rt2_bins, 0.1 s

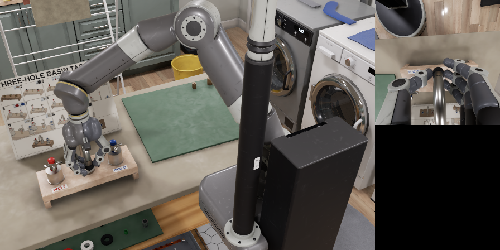R 418 418 169, 0 0 -100, 14 99 0, 24, tips 0 -23 175, 30 22 177, 0 25 178, -30 22 177. Base. Camera -586 558 1054, 71 -35 -61, -45 -89 -2

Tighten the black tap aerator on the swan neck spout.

0 128 128 128 128 128 168 240 128 128 128 128 128 128 128 128 128 128 128 128 128 128 128
